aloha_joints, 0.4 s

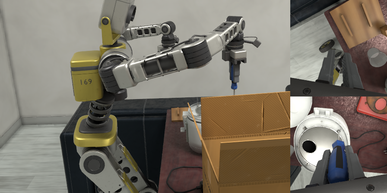R joints 107 22 -93 77 -74 96 -135, 499 -87 326, 0 4 -100, 18 -98 -3, 24. L joints 96 96 -87 127 96 -98 74, 290 390 243, -1 0 -100, 69 -73 0, 15. Torso joints 396. Base. Camera 128 -1618 817, 1 94 -33, 100 -4 -7
[1.682, 1.680, -1.513, 2.215, 1.667, -1.717, 1.300, 0.13, 1.872, 0.390, -1.617, 1.344, -1.296, 1.668, -2.356, 0.22, 0.396, 0.000, 0.000, 0.000]

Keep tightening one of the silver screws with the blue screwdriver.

[1.681, 1.679, -1.513, 2.214, 1.667, -1.717, 1.300, 0.13, 1.853, 0.391, -1.608, 1.345, -1.311, 1.668, -2.501, 0.00, 0.396, 0.000, 0.000, 0.000]
